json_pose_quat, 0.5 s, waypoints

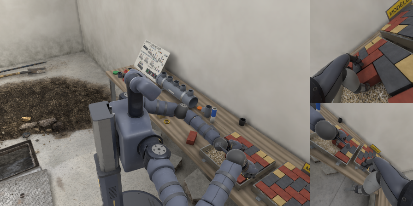R 409 -380 1011, 0 0 -100, 98 20 0, 55, tips 15 12 125, 24 82 125, 6 81 126, -10 40 66, -22 39 60. L 613 -144 837, 27 6 -96, -94 -19 -27, 60, tips 15 -8 124, 24 -83 125, 6 -82 125, -10 -41 65, -21 -39 59. Base. Camera -214 -871 1875, 32 76 -56, 93 -37 2
{"right": {"position": [0.409, -0.380, 1.011], "rotation": [0.000, -0.631, -0.776, -0.003], "gripper": 0.055, "thumb": [0.015, 0.012, 0.125], "index": [0.024, 0.082, 0.125], "middle": [0.006, 0.081, 0.126], "ring": [-0.010, 0.040, 0.066], "little": [-0.022, 0.039, 0.060]}, "left": {"position": [0.613, -0.144, 0.837], "rotation": [0.109, -0.767, 0.626, -0.085], "gripper": 0.060, "thumb": [0.015, -0.008, 0.124], "index": [0.024, -0.083, 0.125], "middle": [0.006, -0.082, 0.125], "ring": [-0.010, -0.041, 0.065], "little": [-0.021, -0.039, 0.059]}, "base": [0.000, 0.000, 0.000]}

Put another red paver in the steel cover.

{"right": {"position": [0.410, -0.380, 1.011], "rotation": [0.001, -0.631, -0.776, -0.003], "middle": [0.006, 0.082, 0.126], "little": [-0.021, 0.039, 0.060]}, "left": {"position": [0.614, -0.144, 0.844], "rotation": [0.108, -0.767, 0.627, -0.086], "gripper": 0.063, "index": [0.024, -0.087, 0.125], "middle": [0.006, -0.088, 0.126]}}
